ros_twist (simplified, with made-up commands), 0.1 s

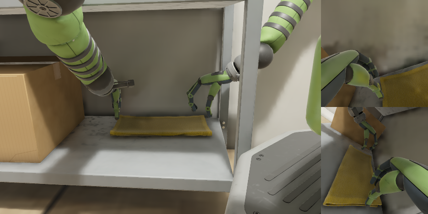R 643 -179 197, 28 9 -96, 83 48 28, 40, tips 15 13 146, 23 68 144, 6 68 144. L 841 43 198, 31 -28 -91, -78 48 -41, 40, tips 15 -14 146, 23 -68 144, 6 -68 144. Camera 46 469 498, 75 -58 -31, -62 -78 -3

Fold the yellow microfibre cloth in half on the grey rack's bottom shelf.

right_twist: {linear: {x: -0.087, y: -0.071, z: 0.057}, angular: {x: -0.15, y: -0.06, z: -0.20}}
right_gripper: {position: 0.041}
right_thumb: {thumb_x: 0.000, thumb_y: 0.000, thumb_z: 0.000}
right_index: {index_x: 0.000, index_y: 0.000, index_z: 0.000}
right_middle: {middle_x: 0.000, middle_y: 0.000, middle_z: 0.000}
left_twist: {linear: {x: -0.091, y: 0.113, z: 0.083}, angular: {x: -0.10, y: -0.07, z: 0.04}}
left_gripper: {position: 0.039}
left_thumb: {thumb_x: 0.000, thumb_y: 0.000, thumb_z: 0.000}
left_index: {index_x: 0.000, index_y: 0.000, index_z: 0.000}
left_middle: {middle_x: 0.000, middle_y: 0.000, middle_z: 0.000}
